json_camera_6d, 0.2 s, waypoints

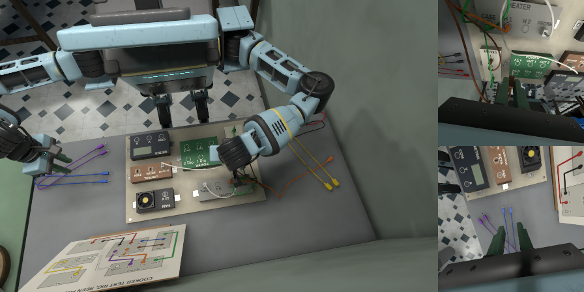R -488 63 744, 17 38 91, 16 90 -40, 25. L 18 26 796, -10 3 99, -100 1 -10, 11. Base. Camera 932, 0 -40 -91
{"right": {"position": [-0.488, 0.063, 0.744], "rotation": [0.972, -0.216, -0.092, 0.162, 0.900, -0.404], "gripper": 0.025}, "left": {"position": [0.018, 0.026, 0.796], "rotation": [0.016, 0.999, -0.034, -0.995, 0.012, -0.096], "gripper": 0.011}, "base": [0.000, 0.000, 0.000]}

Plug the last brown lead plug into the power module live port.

{"right": {"position": [-0.488, 0.063, 0.744], "rotation": [0.972, -0.217, -0.092, 0.162, 0.900, -0.404], "gripper": 0.025}, "left": {"position": [-0.012, 0.003, 0.829], "rotation": [0.087, 0.985, 0.146, -0.991, 0.100, -0.084], "gripper": 0.000}, "base": [0.000, 0.000, 0.000]}
